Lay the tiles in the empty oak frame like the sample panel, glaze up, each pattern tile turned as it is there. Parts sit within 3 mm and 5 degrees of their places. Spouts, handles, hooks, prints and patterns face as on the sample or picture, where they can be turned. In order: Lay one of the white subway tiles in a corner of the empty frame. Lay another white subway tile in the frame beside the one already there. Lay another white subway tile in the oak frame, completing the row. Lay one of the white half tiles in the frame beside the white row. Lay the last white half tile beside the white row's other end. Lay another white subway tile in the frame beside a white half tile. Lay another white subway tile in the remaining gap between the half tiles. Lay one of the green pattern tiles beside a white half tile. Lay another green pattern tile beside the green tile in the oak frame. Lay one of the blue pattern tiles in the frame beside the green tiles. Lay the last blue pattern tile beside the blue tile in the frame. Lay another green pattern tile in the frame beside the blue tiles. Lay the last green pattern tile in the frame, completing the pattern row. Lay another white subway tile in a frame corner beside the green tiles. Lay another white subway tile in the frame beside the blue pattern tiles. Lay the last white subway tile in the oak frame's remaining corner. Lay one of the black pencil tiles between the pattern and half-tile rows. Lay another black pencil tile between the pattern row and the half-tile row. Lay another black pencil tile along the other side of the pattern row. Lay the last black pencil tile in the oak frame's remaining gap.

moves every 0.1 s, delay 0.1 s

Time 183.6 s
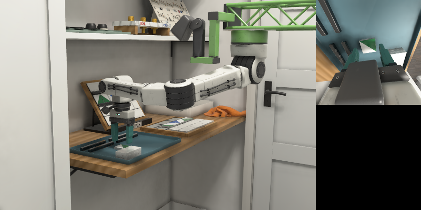C509 R465602637500600500585500447063e519544574

R500511500e501504500
R500509500e500501500
R500506500
hold
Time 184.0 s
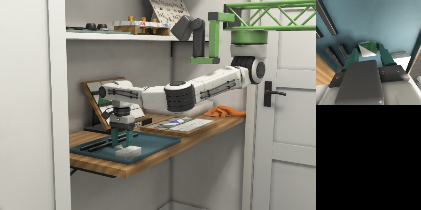C509 R465606637500600500585500447063e519545574

hold
R501500500500500500460
R501500500500500500460
R500500500500500500460
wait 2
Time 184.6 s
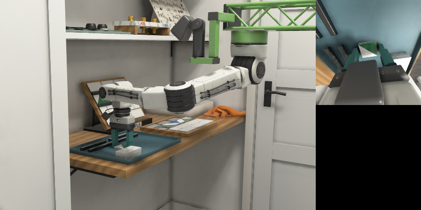C509 R465606637500600500585500447057e519545574

R500499500500500500460
R500499500500500500490
R500499500500500500490
R500499500500500500490
R501494500
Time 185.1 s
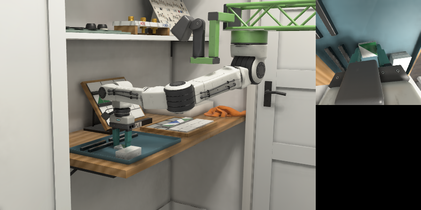C509 R465606637500600500585500447048e519545574

R501486501
R505475508
R509469518500500501500
R517473532499500502500
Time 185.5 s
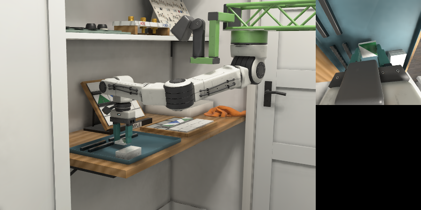C509 R466599639500600500585500447048e519543574

R522482542499500502500e485491518
R526491548499500502500e483495523
R526496549499500502500e482496526
R526499549
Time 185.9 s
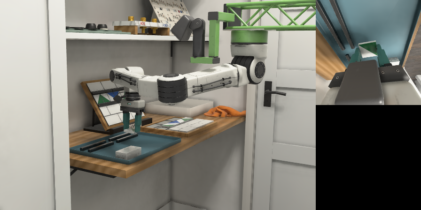C509 R476593656496600498585502447048e513539581

R526499549500500502500
R526499549500500502500
R527500550499500502500
R527500550499500502500e483498545
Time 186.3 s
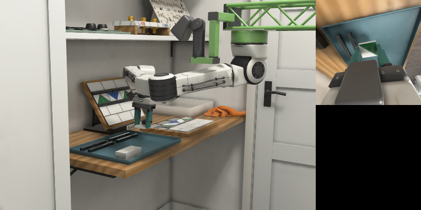C509 R486593676493600498585504447048e505539595

R526499549e485496548
R526499549500501502500
R526500549500500502500
R525501548499500502500
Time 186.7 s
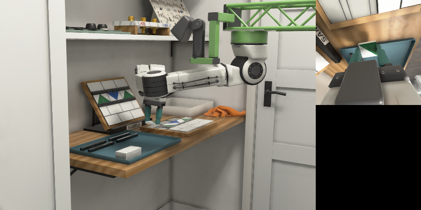C509 R497593697491599496584506447048e499539614

R524503545499500502500
R521506538500500502500
R516509529500500502500e501501531
R509511517
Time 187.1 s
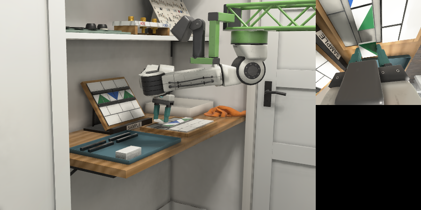C509 R507595716488599495584508447048e498540638

R503510507
R500506501
hold
hold
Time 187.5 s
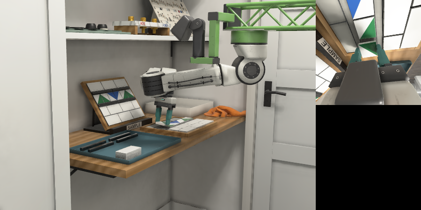C509 R508598717487599495584508447048e498541640

R500505499
R500509499
R500510500
R501507500
R503504501
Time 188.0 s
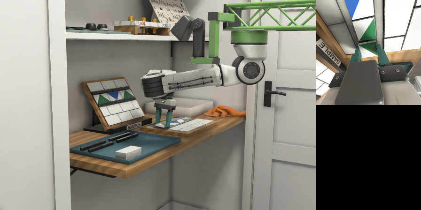C509 R508601717487599495584508447048e499543639

R504501501
R503501501502500496500
R501502501503500492500
R500503500504500491500
